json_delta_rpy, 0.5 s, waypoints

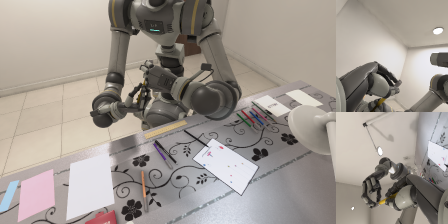R 585 112 291, -47 29 83, 8 96 -29, 1, tips 12 31 105, 20 43 105, 5 47 105, -9 35 51, -18 34 46. L 558 136 354, -68 -70 -21, -53 67 -51, 7, tips 13 -31 105, 20 -51 105, 5 -49 105, -8 -35 51, -18 -34 47. Camera 981 363 605, -68 -28 -67, -37 93 -2

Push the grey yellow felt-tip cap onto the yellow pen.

{"right": {"position": {"x": 0.1, "y": 0.0, "z": -0.1}, "grip": 0.00, "thumb": {"thumb_x": -0.2, "thumb_y": 3.9, "thumb_z": -1.0}, "index": {"index_x": 0.0, "index_y": -1.3, "index_z": -0.2}, "middle": {"middle_x": 0.5, "middle_y": -3.0, "middle_z": -1.5}, "ring": {"ring_x": -0.1, "ring_y": 0.2, "ring_z": -0.3}, "little": {"little_x": 0.3, "little_y": 0.0, "little_z": 0.1}}, "left": {"grip": 0.14, "thumb": {"thumb_x": -0.2, "thumb_y": 1.7, "thumb_z": 0.1}, "index": {"index_x": 0.1, "index_y": -2.3, "index_z": 0.1}, "middle": {"middle_x": 0.0, "middle_y": -2.6, "middle_z": 0.1}, "ring": {"ring_x": -0.1, "ring_y": 0.4, "ring_z": 0.3}, "little": {"little_x": 0.2, "little_y": -0.1, "little_z": 0.1}}}
